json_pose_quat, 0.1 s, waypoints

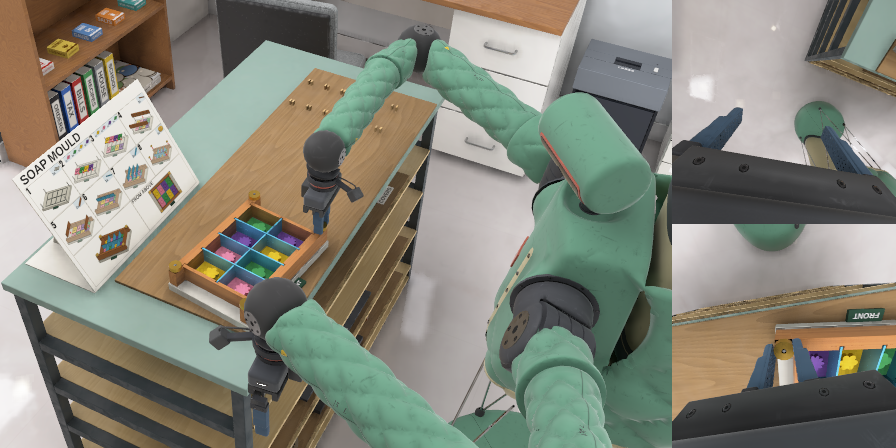R 591 -67 86, 0 0 -100, 5 100 0, 25. L 467 510 263, 0 0 -100, 0 -100 0, 110. Base. Camera 202 1159 1289, 20 -70 -68, -95 -32 5
{"right": {"position": [0.591, -0.067, 0.086], "rotation": [0.001, -0.023, -1.000, 0.002], "gripper": 0.025}, "left": {"position": [0.467, 0.510, 0.263], "rotation": [0.001, 1.000, 0.000, -0.001], "gripper": 0.110}, "base": [0.000, 0.000, 0.000]}

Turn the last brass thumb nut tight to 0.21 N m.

{"right": {"position": [0.591, -0.067, 0.087], "rotation": [-0.002, -0.268, -0.963, 0.001], "gripper": 0.000}, "left": {"rotation": [0.000, 1.000, 0.000, -0.001]}}
